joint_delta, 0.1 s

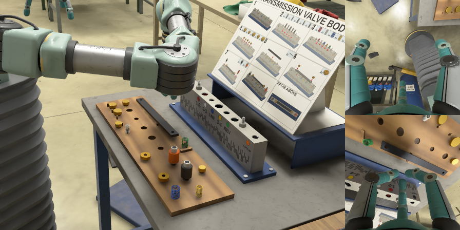R joints 79 60 -70 105 -138 126 122, 471 -351 124, 1 0 -100, 54 84 0, 16, tips 0 -17 146, 14 8 145, -14 8 145. L joints 113 30 -87 105 -109 121 -54, 438 109 281, 0 0 -100, 0 -100 0, 142, tips 0 82 147, 71 -41 147, -71 -41 147. Torso joints 377. Base. Camera -412 -1007 644, 71 52 -48, 61 -79 4

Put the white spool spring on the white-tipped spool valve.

R466529502652527475465508t500497501i503502502m496503502 B500500500
